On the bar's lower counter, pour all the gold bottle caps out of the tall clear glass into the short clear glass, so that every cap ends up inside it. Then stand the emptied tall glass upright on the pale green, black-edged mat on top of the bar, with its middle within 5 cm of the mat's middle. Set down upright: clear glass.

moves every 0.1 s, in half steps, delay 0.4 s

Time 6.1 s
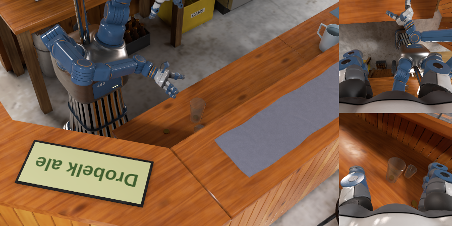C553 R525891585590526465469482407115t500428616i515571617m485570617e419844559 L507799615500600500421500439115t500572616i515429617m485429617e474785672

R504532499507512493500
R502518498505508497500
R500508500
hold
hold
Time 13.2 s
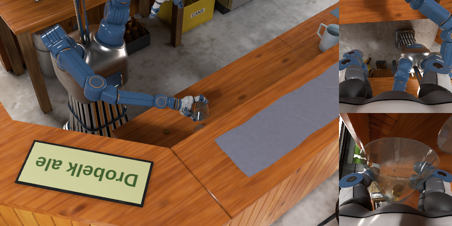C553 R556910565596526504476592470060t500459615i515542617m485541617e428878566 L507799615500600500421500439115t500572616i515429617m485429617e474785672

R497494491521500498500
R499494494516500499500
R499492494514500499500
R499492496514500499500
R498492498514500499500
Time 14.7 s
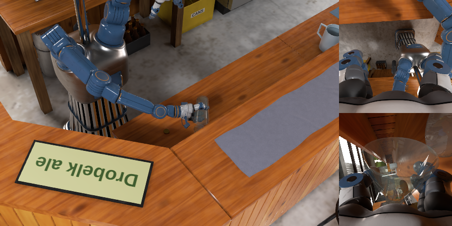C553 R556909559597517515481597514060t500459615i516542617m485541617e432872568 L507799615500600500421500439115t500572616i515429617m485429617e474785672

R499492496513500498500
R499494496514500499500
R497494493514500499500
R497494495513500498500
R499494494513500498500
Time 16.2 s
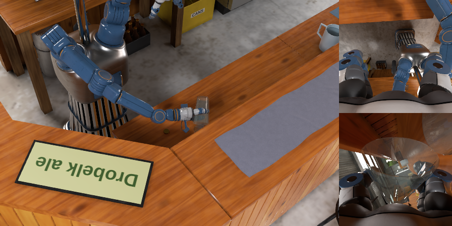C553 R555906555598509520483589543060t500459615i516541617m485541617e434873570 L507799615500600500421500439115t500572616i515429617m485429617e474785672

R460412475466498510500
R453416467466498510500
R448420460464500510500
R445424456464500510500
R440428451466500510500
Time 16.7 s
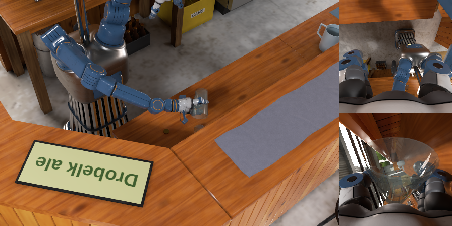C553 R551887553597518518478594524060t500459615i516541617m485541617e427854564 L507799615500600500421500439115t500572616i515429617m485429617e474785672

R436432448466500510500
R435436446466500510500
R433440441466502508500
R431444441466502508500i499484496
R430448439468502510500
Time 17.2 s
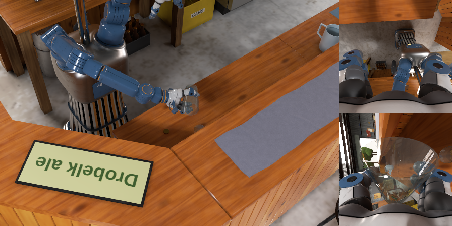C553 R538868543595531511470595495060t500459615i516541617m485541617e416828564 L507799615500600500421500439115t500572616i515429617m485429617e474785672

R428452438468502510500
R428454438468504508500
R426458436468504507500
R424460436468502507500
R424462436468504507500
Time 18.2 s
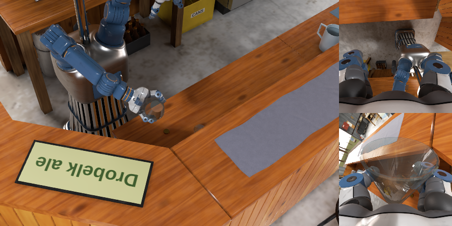C553 R500840509588544482455568442060t500459615i515541617m485541617e393806569 L507799615500600500421500439115t500572616i515429617m485429617e474785672

R421482433471506505500
R421486431471504505500
R421492429471504505500
R421496429471506503500
R421500431471506503500
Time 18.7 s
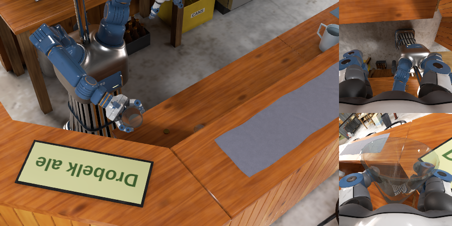C553 R477832488584541464447543427060t500459615i515541617m485541617e383805568 L507799614500600500421500439115t500572616i515429617m485429617e474785672

R421504431469506505500
R423516431469506505500
R425524434471506503500
R432534439479504502500
R442540449490502500500
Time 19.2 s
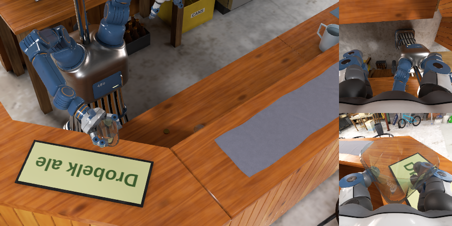C553 R455831469580533450443520420060t500459615i515541617m485541617e373810563 L507799614500600500421500439115t500572616i515429617m485429617e474785672

R461542467496500499500
R475538479
R488528490
R494522497
R498514500
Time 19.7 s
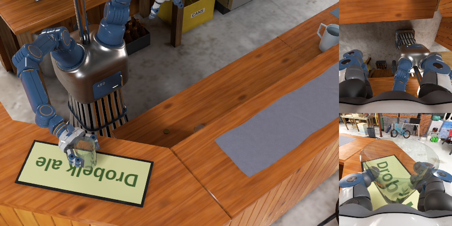C553 R436839451577523441439501421060t500459615i515541617m484541617e365823555 L507799614500600500421500439115t500572616i515429617m485429617e474785672

R500512502
hold
hold
hold
R498502500t500512498i499488498m500489498
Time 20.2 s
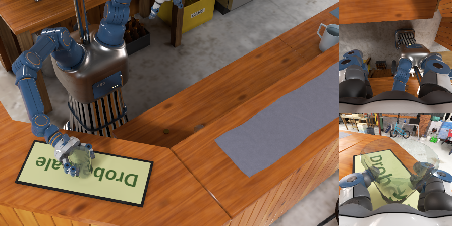C553 R432846448577522441439500421060t500459615i515541617m484541617e364829553 L507799615500600500421500439115t500572616i515429617m485429617e474785672

Rt500504500i500496500m500496500
Rt500499500i500501500m500501500
Rt500499500i500501500m500501500
Rt500499500i500502500m500502500
Rt500498500i500502500m500502500
Rt500494500i500506500m500506500
Rt500489500i500510500m500511500
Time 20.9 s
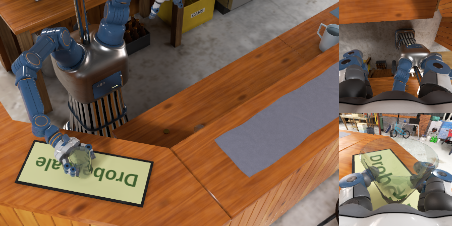C553 R432847448577522441439500421062t500457616i516542617m485541618e363829552 L507799615500600500421500439115t500572616i515429617m485429617e474785672

Rt500485500i500514500m500515500
hold
hold
hold
R498498502
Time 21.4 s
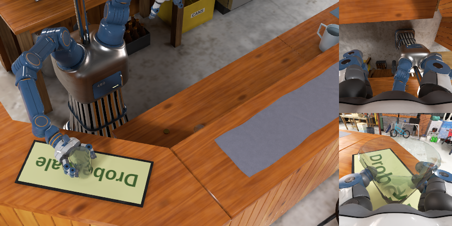C553 R432848448577522441439500421073t500452616i516547618m485547618e363829552 L507799615500600500421500439115t500572616i515429617m485429617e474785672

R490498508
R479496517
R464490528
R451484538e438474530
R439478546
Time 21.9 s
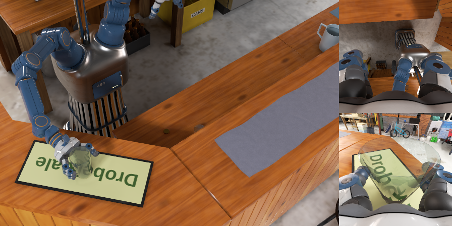C553 R432848448577522441439500421095t500440616i516558618m485558618e363829552 L507799615500600500421500439115t500572616i515429617m485429617e474785672

R434470551
R443464547
R453466538
R467472527
R479480517
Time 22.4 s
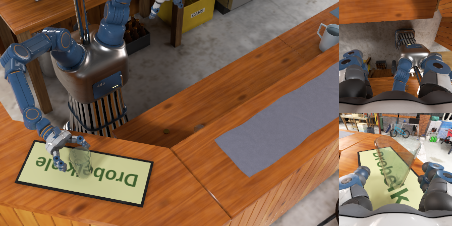C553 R421845456577522440439500421096t500440616i516558618m485559618e350823559 L507799615500600500421500439115t500572616i515429617m485429617e474785672

R490490508
hold
R500498500
hold
hold
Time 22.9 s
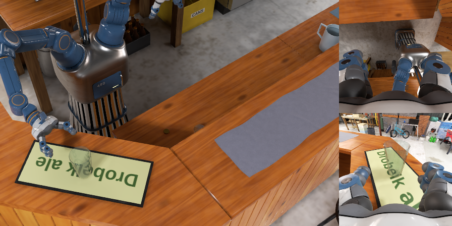C553 R410837465577522441439500421096t500440616i516558618m485559618e341814569 L507799615500600500421500439115t500572616i515429617m485429617e474785672

hold
hold
hold
hold
hold
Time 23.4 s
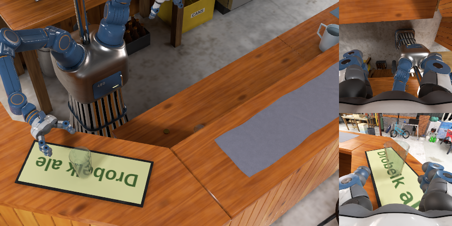C553 R410836465577522441439500421096t500440616i516558618m485559618e341814570 L507799615500600500421500439115t500572616i515429617m485429617e474785672

hold
hold
hold
hold
hold
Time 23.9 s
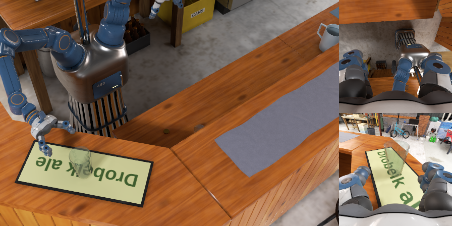C553 R410836465577522441439500421096t500440616i516558618m485559618e341814570 L507799615500600500421500439115t500572616i515429617m485429617e474785672

done
